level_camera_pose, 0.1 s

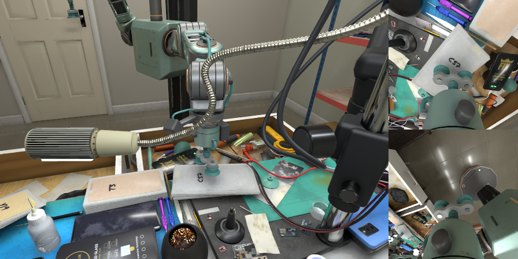R -467 52 999, 3 100 -2, -13 2 99, 40. L 28 317 409, 2 100 -7, -47 7 88, 40. Camera 475, 0 48 88, 100 0 0
R383513500503600498487502599040 L507579352502600493453507588040

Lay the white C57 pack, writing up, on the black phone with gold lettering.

hold
